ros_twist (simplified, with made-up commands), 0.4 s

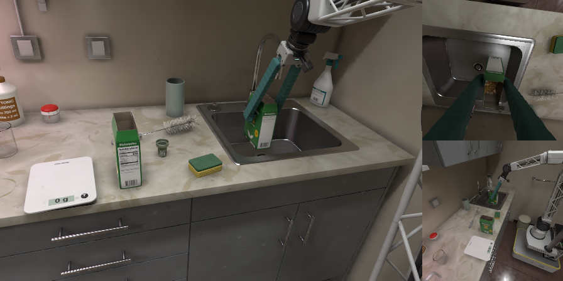R 777 -62 1017, 42 0 -91, 0 100 0, 66. Camera -115 461 1471, 81 -30 -50, -31 -95 8

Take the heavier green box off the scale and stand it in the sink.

twist: {linear: {x: 0.001, y: -0.003, z: -0.239}, angular: {x: 0.00, y: 0.00, z: 0.00}}
gripper: {position: 0.060}
